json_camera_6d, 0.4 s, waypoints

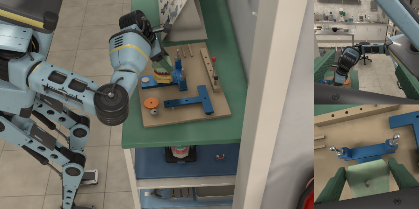R 36 -153 1414, 54 53 66, 17 70 -70, 75. L -146 -582 1369, -11 75 -65, -96 8 26, 110. Camera 990, -6 -71 -70
{"right": {"position": [0.036, -0.153, 1.414], "rotation": [0.824, -0.490, -0.283, 0.174, 0.695, -0.697], "gripper": 0.075}, "left": {"position": [-0.146, -0.582, 1.369], "rotation": [-0.252, -0.653, -0.714, -0.961, 0.084, 0.263], "gripper": 0.110}}

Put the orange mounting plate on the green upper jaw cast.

{"right": {"position": [0.035, -0.154, 1.412], "rotation": [0.825, -0.489, -0.284, 0.174, 0.697, -0.696], "gripper": 0.085}, "left": {"position": [-0.146, -0.582, 1.369], "rotation": [-0.252, -0.653, -0.714, -0.961, 0.084, 0.262], "gripper": 0.110}}
